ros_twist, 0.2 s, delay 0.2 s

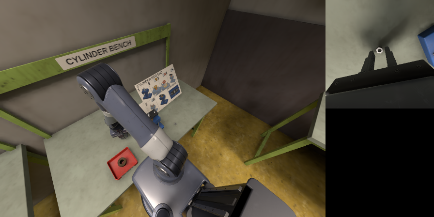R 433 85 29, 0 0 -100, -35 -94 0, 30. Base. Camera -3 103 780, 46 -42 -78, -68 -73 0

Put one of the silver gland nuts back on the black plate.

twist: {linear: {x: 0.000, y: -0.002, z: -0.020}, angular: {x: 0.00, y: 0.00, z: 0.00}}
gripper: {position: 0.030}
cmd_vel: {linear: {x: 0.000, y: 0.000}, angular: {z: 0.00}}
